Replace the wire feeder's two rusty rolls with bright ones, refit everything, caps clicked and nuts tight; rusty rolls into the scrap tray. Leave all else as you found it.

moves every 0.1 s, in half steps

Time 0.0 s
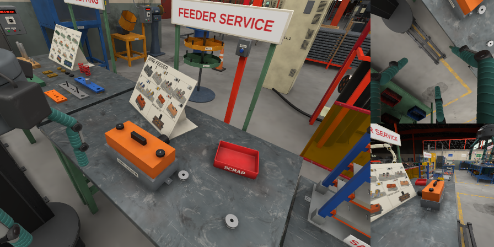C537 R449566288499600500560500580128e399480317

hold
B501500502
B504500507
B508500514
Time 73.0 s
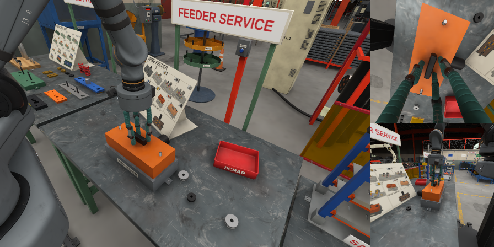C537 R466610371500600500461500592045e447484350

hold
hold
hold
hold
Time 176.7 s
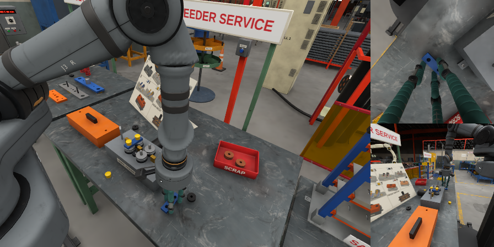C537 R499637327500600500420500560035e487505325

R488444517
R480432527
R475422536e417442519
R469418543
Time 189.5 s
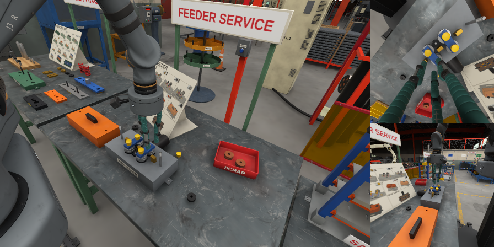C537 R479609367500600500420500560032e451488345

R584544550e565556537
R579552546
R571560542
R563564538
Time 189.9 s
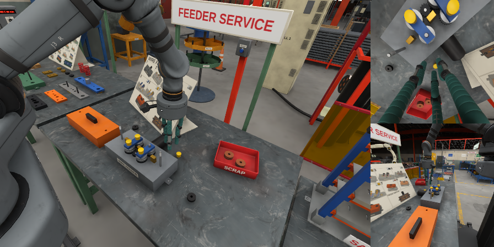C537 R496621377499600499420500560032e466501354

R547562527
R524552515
R508534507
R501514502
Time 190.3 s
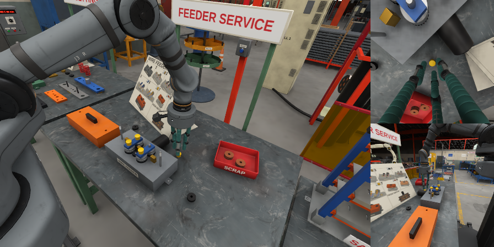C537 R502632381499600499420500560032e474512358

hold
hold
R501514502
R501528502
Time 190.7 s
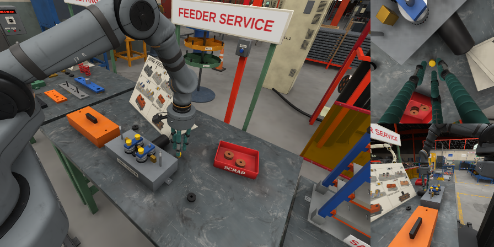C537 R502632381500600500420500560032e474513358

R501530502
R501524502
R500514500
hold
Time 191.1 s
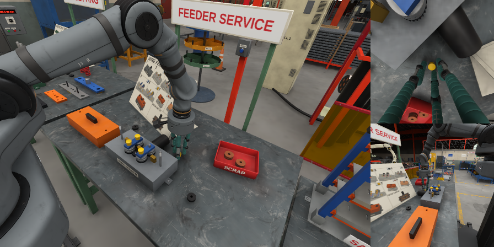C537 R503638381500600500420500560032e475517360

hold
R500500500500500500477
hold
hold
hold
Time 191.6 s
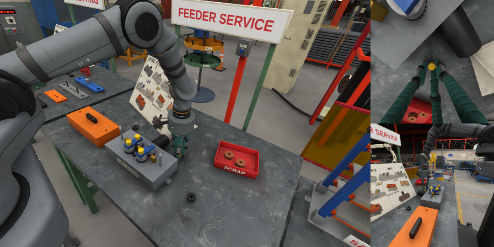C537 R503638381500600500420500560021e475517360

hold
hold
hold
hold
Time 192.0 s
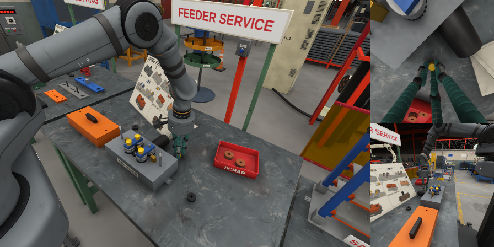C537 R503638381500600500420500560019e475517360

hold
hold
R497482500
R493462498
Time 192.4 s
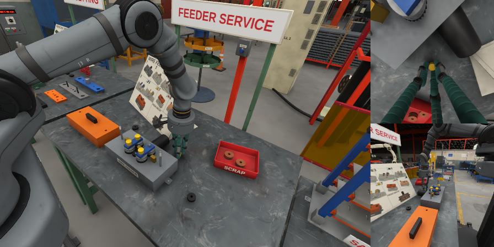C537 R502637381500600500420500560019e475515359

R481444492
R466434485
R450428480
R441430474
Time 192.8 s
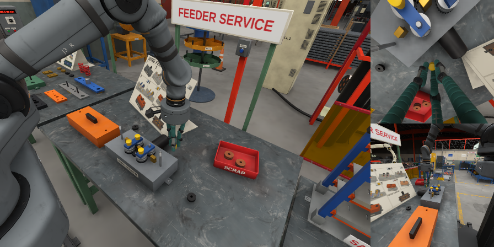C537 R496623378501600501420500560019e467502355

R433434470
R427440469e432448469
R429452471
R435466473
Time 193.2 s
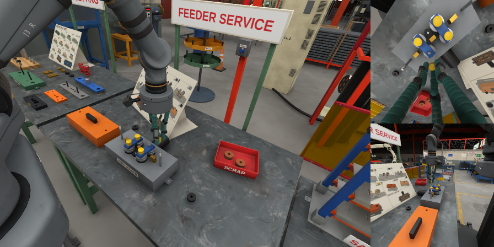C537 R481610372501600501420500560019e452490348

R458496481
R480522490
R494522499
hold
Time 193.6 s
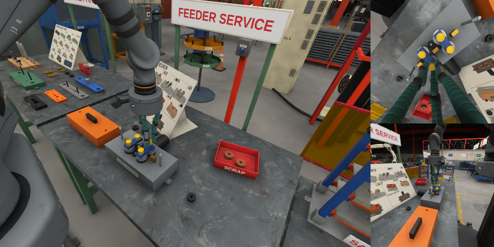C537 R475612369500600500420500560019e449489347

hold
hold
hold
hold
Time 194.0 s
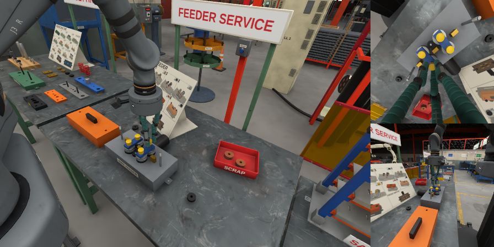C537 R475611369500600500420500560019e449489347

hold
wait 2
R502502499
R502506499
R500508500
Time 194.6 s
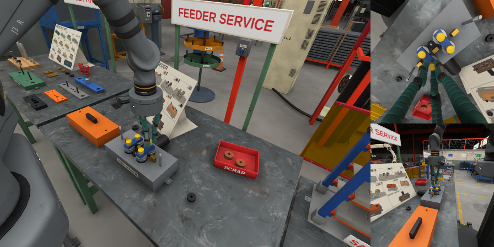C537 R475612369500600500420500560019e449489347

R500510500
R500510500
R500510500
R500510500
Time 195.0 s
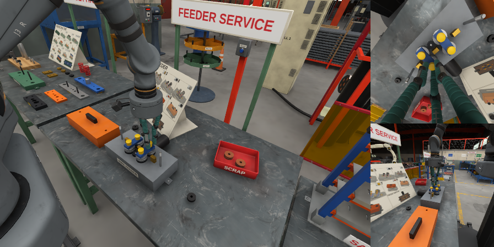C537 R475614369500600500420500560019e450491348

R500510500
R500512500
hold
hold
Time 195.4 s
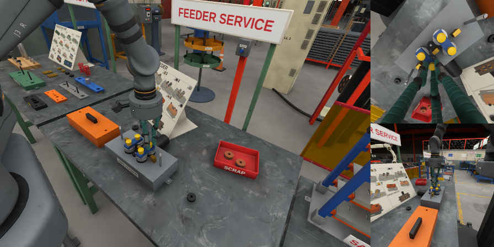C537 R475615369500600500420500560019e451491348

R500504500
R500498500
hold
hold
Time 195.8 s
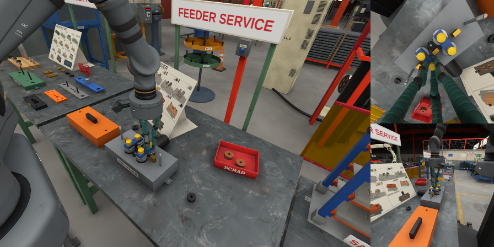C537 R475615369500600500420500560019e451491348

hold
R500496500500500500513
hold
hold
hold
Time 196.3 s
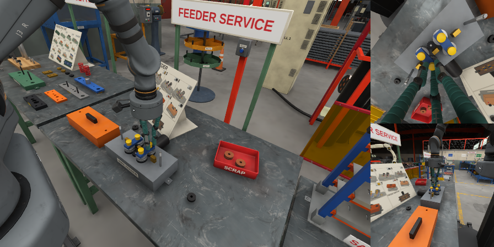C537 R475615369499600500420500560020e451491348

R500498500
hold
hold
hold
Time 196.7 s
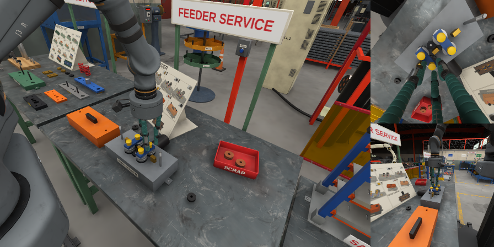C537 R475615369500600500420500560032e451491348

R500488500500502500513
R498464501
R481454512500506500500
R454460529500512500500
